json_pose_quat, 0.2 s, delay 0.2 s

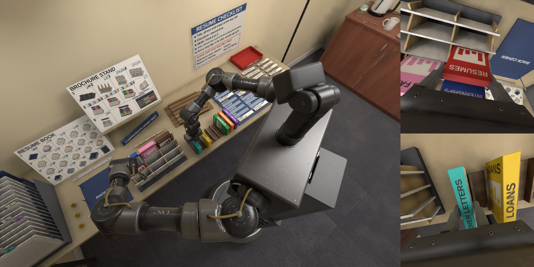R 474 -79 87, 0 0 -100, -36 -93 0, 30. L 647 261 189, 39 -15 -91, 35 94 0, 95. Base. Camera 120 348 1184, 28 -40 -87, -85 -53 -3
{"right": {"position": [0.474, -0.079, 0.087], "rotation": [0.002, -0.984, 0.181, -0.001], "gripper": 0.030}, "left": {"position": [0.647, 0.261, 0.189], "rotation": [0.212, 0.174, 0.961, -0.041], "gripper": 0.095}, "base": [0.000, 0.000, 0.000]}

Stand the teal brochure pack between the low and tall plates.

{"right": {"position": [0.473, -0.079, 0.087], "gripper": 0.000}, "left": {"position": [0.646, 0.262, 0.189], "rotation": [0.213, 0.174, 0.961, -0.040], "gripper": 0.085}}
